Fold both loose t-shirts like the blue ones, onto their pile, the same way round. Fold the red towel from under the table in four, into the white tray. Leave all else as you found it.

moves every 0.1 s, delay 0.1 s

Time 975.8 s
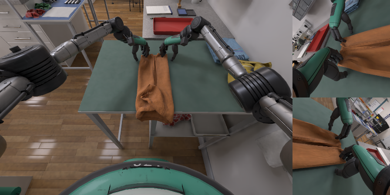C556 R533604392495600504417494556043t515518625i521576626m504576625r487577622l472578609e575560298 L496604392504600503417506444043t514482624i521424625m504424625r488424621l472422609e439548304 E500552

Rt500512498i500494499m500497500 Lt500496500i500504500m500504500r500503500l500503500
Rt501516497i500491499m500496500 Lt500496500i500502500m500502500r500503500l500503500
Rt501518495i500489498m500494499r500498500l500498500 Lt500501500r500499500l500499500
Rt499494502i500502501m500500501r500501500l500501500 Lt500498500i500502500m500501500r500502500l500502500
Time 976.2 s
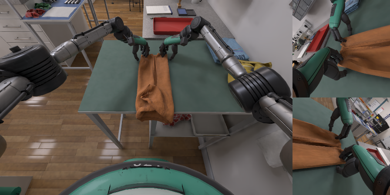C556 R533604392495600504417494556028t516529623i521571625m504574625r487571622l472572609e575560298 L496604392505600503417506444036t515477624i521426625m504426625r488429621l472426609e439548304 E500552

Rt499489503i500503501m500499501r500499500l501500500 Lt500492498i500505499m500503499r500503500l500503500
Rt499491503m500501501r500497500l500497500 Lt500499500i500505500m500505500r500501500l500501500
Rt500496501i500501501m500497501r500499500l500499500 Lt500498500i500502500m500501500r500502500l500502500
R500503500i500501501m500496500 Lt501493499i500505500m500502500
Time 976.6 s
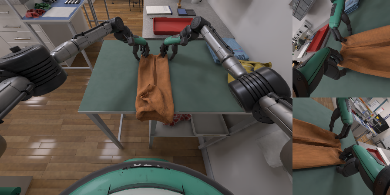C556 R533604392495600504417494556029t515526624i521569625m504572625r487569622l473571609e575560298 L496604392505600503417506444029t515473623i521428625m504428625r488431621l472429609e439548304 E500552

Rt500501500i500500501m500497500r500499500l500499500 Lt500500501i500504500m500504500
Rm500499500r500496500l500497500 L500503500t500499500i500502500m500501500r500502500l500502500
Rt500507499i500498500m500498500r500495500l500496500 Lt500495499i500506499m500503500r500503500l500503500
Rt500501500i500499500m500499500r500499500l500499500 Lt500501500i500501500m500501500r500501500l500501500
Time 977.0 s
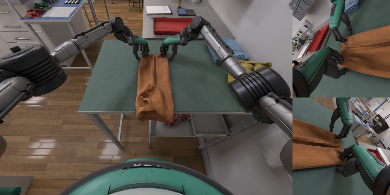C556 R533604392495600504417494556027t515527624i521567625m504571625r487567622l472569609e575560298 L496604392505600503417506444026t515471624i521429625m504431625r488433621l472431610e439548304 E500552

Rt500504499i500497499m500498499r500497500l500497500 Lt500497500i500503500r500502500l500502500
Rt500499500i500498500m500498500r500501500l501500500 Lt501491497i500507498m500503499
Rm500496500 Lt501482494i500511497m500505498r500502500l500502500
Rr500501500l500501500 Lt501486496
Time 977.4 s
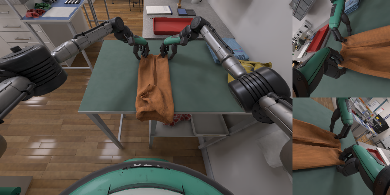C556 R533604392495600504417494556023t515530624i521566625m504570625r487565622l472566609e575560298 L496604392505600503417506444020t516467623i521431625m504432625r488435621l472433610e439548304 E500552

Rm500501500r500499500l500499500 Lt500494499i500506499m500503500r500501500l501502500
Rt500505499i500496499m500499500r500496500l500497500 Lt500501501r500502500
Rt500501500i500497500m500498500r500498500l500498500 Lm500502500r500503500l500503500
Rt500501501m500496501 Li500503500m500502500
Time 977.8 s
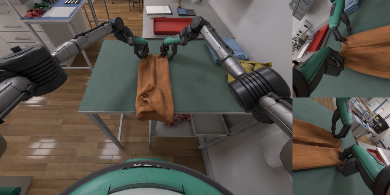C556 R533604392495600504417494556023t515530624i521566625m504569625r487564622l473566609e575560298 L496604392504600503417505444002t516454620i521438623m504437624r488437621l473435610e439548304 E500552

Rm500495500 Lt500501501r500502500
R501504500m500495500 Lt500502501i500502500l500501500
Rt500505499i500495499m500498499r500495500l500496500 Lt500499500i499503499m500501500r500501500l500502500
Rt500502500i500497500m500497500r500498500l500498500 Lt500496499i499505499m500502500r500502500
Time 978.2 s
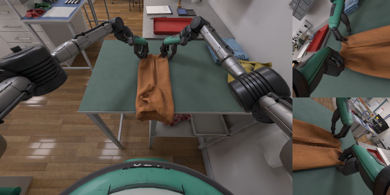C556 R533604392495600504417494556019t515531625i521563626m504566626r487563622l473565609e574560298 L496604392504600503417506444003t516457621i521438624m504438624r488440621l472437610e439548304 E500552

Rt500503500i500499500m500499500r500497500l500497500 L500502500
Rt501507498i500496499m500497499r500498500l500498500 Lt500498500
Rt501513496i500493498m500495499r500497500l500497500 Lr500501500l500501500
Rt501513496i500492498m500495499 Lt500499500i500504499m500501500r500501500l500502500
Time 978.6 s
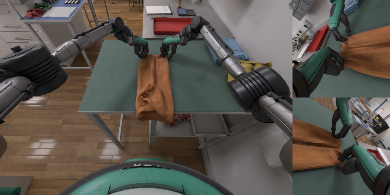C556 R533604392495600504417494556014t515535624i521562626m504565625r487560622l473562609e574560298 L497604392504600503417505444000t516454620i520440624m504440624r488441621l472439610e440548304 E500552

Rt501513495i500490497m500495499 Lt500497499i500505499m500502500r500502500
Rt501511496i499491497m500495499r500498500l500499500 Lt501494498i500506499m500503500
Rt501512495i499490497m500495499l500498500 Lt501491496i500508498m500503499
Rt502513495r500497499 Lt501490496i500509497m500503499r500501500l500501500
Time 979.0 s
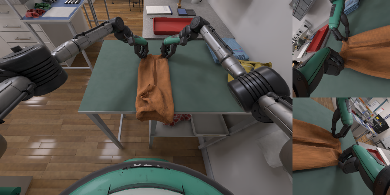C556 R533604392495600504417494556000t516544621i521558625m504560624r487558622l472559609e574560298 L497604392505600503417506444000t516451620i521441624m504442624r488443621l472441610e440547304 E500552

Rt502513494i500489496m501496498l500498500 L500503500i500509497m500503499r500501500l500502500
Rt502514494m501495498r501497499
Lt502493497r500502500
Li499510497m500502500l501501500
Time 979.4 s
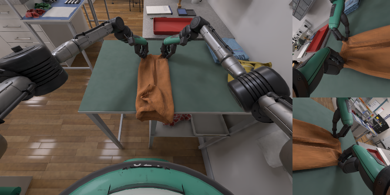C556 R533604392495600504417494556000t516544622i521558625m505560624r488556622l472557609e574560298 L497604392504600503417506444000t515449619i521442624m504445623r488445621l472443610e440547304 E500552

R501504499r500498500
Lt502492497
Lt502491496m500502499l500501500
Li500510496r500501500
Li500511496l500501500
Lm501502499
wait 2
R501498498501500499500 L500498498502500500500e491496499
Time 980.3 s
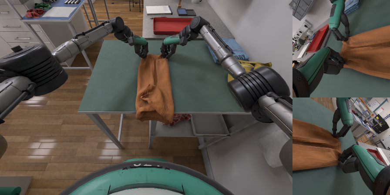C556 R533604392495600504417494556000t516544622i521558625m505560624r487555622l472557609e574560298 L497604392504600503417506444000t515449620i522443625m505446623r488447621l473445610e440547304 E500552

R500493497503500499500 L500492497503500500500e484495498
R499489496504500500500 L499488497504500500500e483495498
R499488495504500500500l500499500 L500487496505500500500
R499485495505500500500 L500485495505500500500
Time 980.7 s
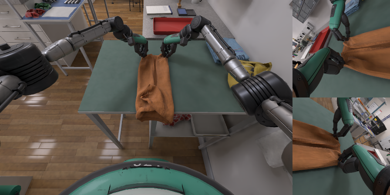C556 R532600391496599509417491556000t516544622i521558625m505560624r488554622l472557609e578562295 L496600391504599510417509444000t515449620i522443625m505446623r488447621l473445610e433545303 E500552

R499486494506500500500 L500486493505500500500
R500486493506500500500 L500486492506500500500
R500486493506500500500 L500486492506500500500
R500486493506499500500 L500486493506500500500
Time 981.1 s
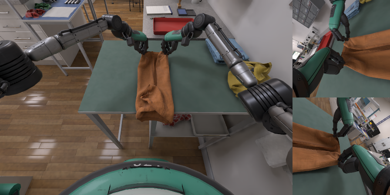C556 R532594389496598519417486555000t516544622i521558625m505560624r488554622l472556609e584565292 L497594389504598518417514445000t515449619i522443625m505446623r488447621l473445610e424543301 E500552

R500486492506499500500 L499486492506501500500
R500486489506500500500 L500486490506501500500
R499485486506500501500 L500486486506500500500
R499485485506500501500 L500485484506500500500
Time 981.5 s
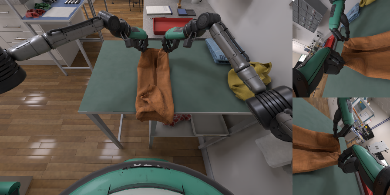C556 R532587384496596528417481553000t516544622i521558625m505560624r488554622l472556609e590568287 L496588384504596528417519447000t515449619i522443625m505446623r488447621l473445610e417541298 E500552

R499485485505500500500 L499485484505500500500
R499485485505500500500e515500490 L499485485505500499500
R500486487506500500500 L499486487506500499500
R500492492 L500491492e492494496
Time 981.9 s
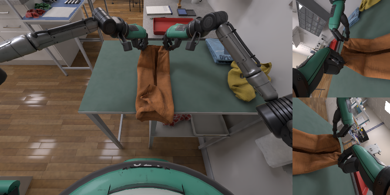C556 R532582379496594535417477551000t516544622i521558625m505560624r488554622l472556609e594569284 L496582379505594535417523449000t515449619i522443625m505446623r488447621l473445610e412539296 E500552

L500497497
R499500500
hold
hold
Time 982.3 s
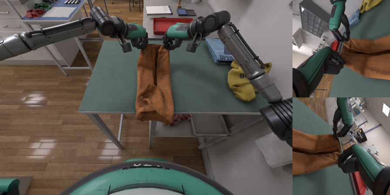C556 R532581378496593537417476551000t516544622i521558625m505560624r488554622l472556609e596569282 L496580378505593537417524449000t515449619i522443625m505446623r488447621l473445610e409538294 E500552

hold
hold
hold
R501500500
R502500501 L502500501 B499501500
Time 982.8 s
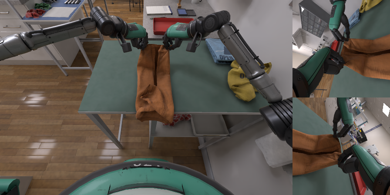C556 R532580378496593537417476551000t516544622i521558625m505560624r488554622l472556609e596569282 L496580378505593537417524449000t515449619i522443625m505446623r488447621l473445610e409538294 E500552

R504499503 L504500503 B497503500
R505499504 L505499504 B495505500
R506499505 L505499505 B494507500
R507499507 L507499507 B493508500
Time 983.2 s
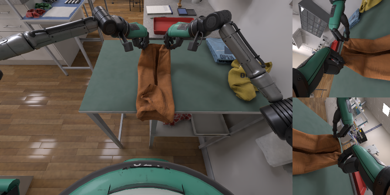C556 R533581379496593537417476551000t516544622i521558625m505560624r488554622l472556609e596568282 L498581379505593536417524449000t515449619i522443625m505446623r488447621l473445610e411538295 E500552

R508499508 L509499508 B491509500
R510500509 L510500509501500501500 B490510500
R511499509 L511499509 B490510500
R511499509 L510499509 B490510500
